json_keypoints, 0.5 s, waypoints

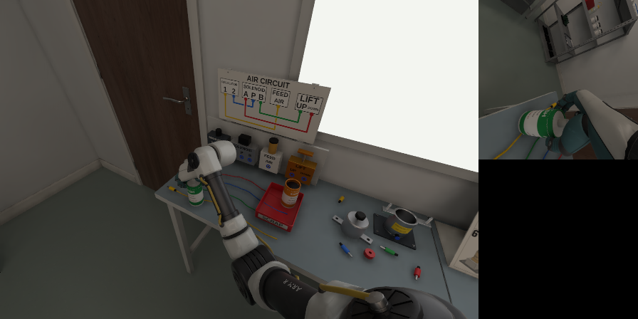R 612 -204 100, 36 -20 -91, 49 87 0, 50, tips 15 13 124, 24 78 125, 6 78 125, -10 40 64, -21 39 58. Base. Head -33 35. Camera 97 -51 624, 65 -44 -62, -54 -84 3
{"arm": {"points": [568.2, -179.7, 209.4, 594.7, -234.6, 100.4, 628.8, -173.8, 100.3], "thumb": [14.9, 13.2, 124.4], "index": [23.8, 78.2, 125.3], "middle": [6.5, 77.7, 125.2], "ring": [-10.1, 40.0, 64.1], "little": [-21.1, 39.0, 57.5]}, "base": [0.0, 0.0, 0.000], "head": [-0.574, 0.613]}

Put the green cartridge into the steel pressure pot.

{"arm": {"points": [560.3, -210.3, 269.4, 590.5, -258.7, 160.4, 617.3, -211.0, 160.3], "thumb": [16.7, 35.6, 120.4], "index": [22.9, 65.2, 123.3], "middle": [6.3, 64.7, 122.2], "ring": [-9.9, 40.4, 58.6], "little": [-19.9, 39.0, 54.0]}, "base": [0.0, 0.0, -0.001], "head": [-0.563, 0.602]}
